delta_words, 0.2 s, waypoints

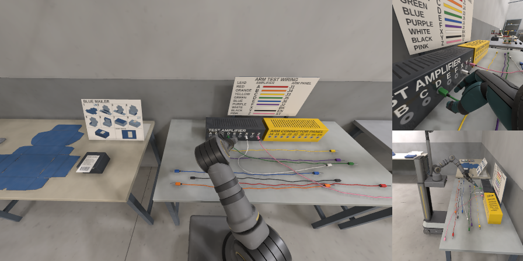R 217 680 607, -15 71 68, 98 -1 22, 14, tips 12 21 105, 13 58 105, 5 36 61. Base. Camera 761, 0 70 71, 100 0 0

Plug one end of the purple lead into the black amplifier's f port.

R left 17 up 1 near 14 ccw 14 open 1t500500500i500500500m499500501
